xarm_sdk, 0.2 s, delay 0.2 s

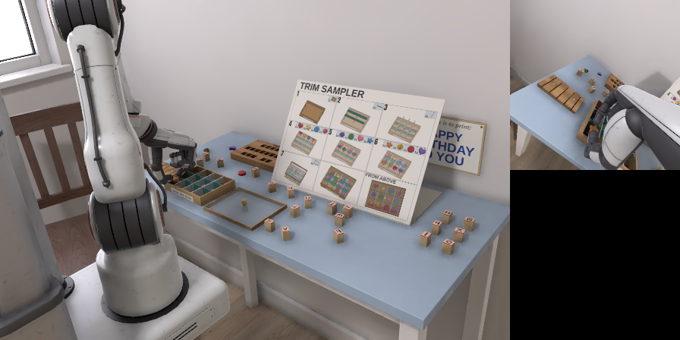R 408 345 27, 3 -1 -100, 100 6 2, 6, tips 25 46 155, 25 84 157, 9 64 89, -15 61 80, -31 59 72. Base. Camera -289 -693 623, 63 64 -43, 68 -73 -8
arm.set_servo_cartesian([407.7, 344.8, 27.4, 178.6, 0.4, 93.3])
arm.set_gripper_position(39)
arm.move_thumb(24.7, 46.4, 154.6)
arm.move_index(25.3, 83.7, 157.0)
arm.move_middle(9.0, 64.1, 88.5)
arm.move_ring(-14.6, 60.5, 79.6)
arm.move_little(-31.0, 59.1, 72.3)
base.move(0.0, 0.0, 0.0)

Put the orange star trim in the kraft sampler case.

arm.set_servo_cartesian([407.7, 344.8, 27.5, 178.6, 0.4, 93.2])
arm.set_gripper_position(32)
arm.move_index(25.3, 83.7, 156.9)
arm.move_middle(9.0, 64.2, 88.5)
arm.move_ring(-14.8, 60.6, 79.6)
arm.move_little(-30.3, 58.8, 72.9)
base.move(0.2, 0.1, 0.0)
